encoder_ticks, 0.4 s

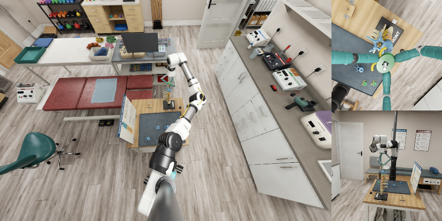R joints -55 70 85 72 -110 110 -66, 220 -782 1180, 4 0 -100, -91 -41 -3, 29, tips 0 -21 167, 18 10 167, -18 10 167. Torso joints 524. Base. Head -69 61. Camera -5 -76 2030, 17 -44 -88, -94 -35 0
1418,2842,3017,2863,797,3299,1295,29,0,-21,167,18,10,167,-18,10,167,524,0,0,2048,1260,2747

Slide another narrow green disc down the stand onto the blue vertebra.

1458,2808,2922,2870,798,3233,1294,14,0,-19,166,17,9,167,-15,9,166,523,0,0,2048,1260,2747
